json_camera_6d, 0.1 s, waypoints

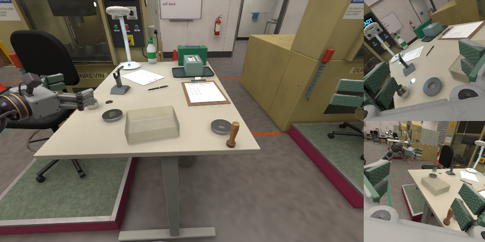R 285 -32 267, -92 -17 35, 39 -42 82, 112. L -335 -105 507, 38 -44 81, 89 42 -19, 112. Camera 1518, 0 -81 -59
{"right": {"position": [0.285, -0.032, 0.267], "rotation": [-0.009, -0.891, -0.454, 0.392, -0.421, 0.818], "gripper": 0.112}, "left": {"position": [-0.335, -0.105, 0.507], "rotation": [0.259, -0.790, -0.555, 0.887, 0.422, -0.186], "gripper": 0.112}}

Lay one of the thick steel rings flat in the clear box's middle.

{"right": {"position": [0.285, -0.033, 0.268], "rotation": [-0.009, -0.891, -0.455, 0.392, -0.422, 0.818], "gripper": 0.112}, "left": {"position": [-0.336, -0.103, 0.521], "rotation": [0.254, -0.776, -0.577, 0.889, 0.423, -0.177], "gripper": 0.112}}
